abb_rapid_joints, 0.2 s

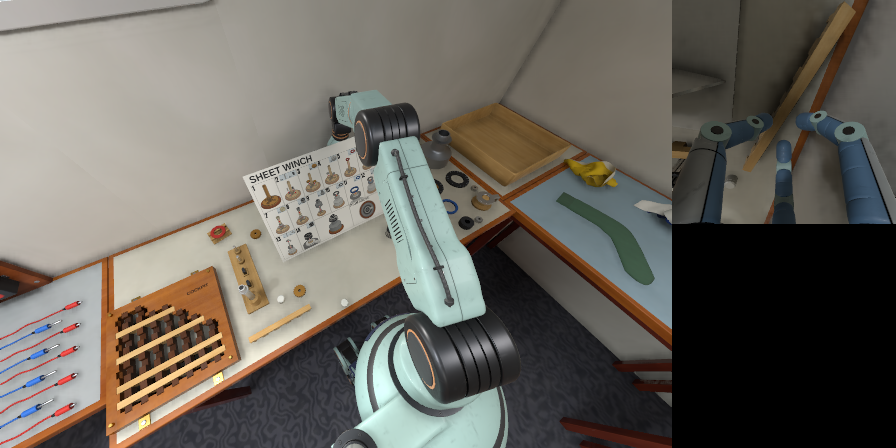R joints 15 56 53 3 59 -1, 646 -175 54, 7 -1 -100, 96 -25 7, 30, tips 0 -23 147, 20 12 146, -20 11 147. Torso joints 276. Base. Camera 34 176 693, 48 -27 -83, -48 -88 0
MoveAbsJ [14.9,56.5,53.3,2.9,58.8,-1.4], vmax, fine, tool0;
g_MoveTo 29.8;
Set_thumb [0.0,-22.7,146.6];
Set_index [19.9,11.7,146.4];
Set_middle [-20.0,11.4,146.7];
Set_torso [275.6];
Set_base [0.0,0.0,0.0];

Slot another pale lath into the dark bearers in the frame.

MoveAbsJ [14.9,56.4,53.6,3.0,58.4,-1.6], vmax, fine, tool0;
g_MoveTo 29.6;
Set_thumb [0.0,-22.8,146.6];
Set_index [20.0,11.8,146.3];
Set_middle [-20.1,11.4,146.6];
Set_base [0.0,0.1,0.0];
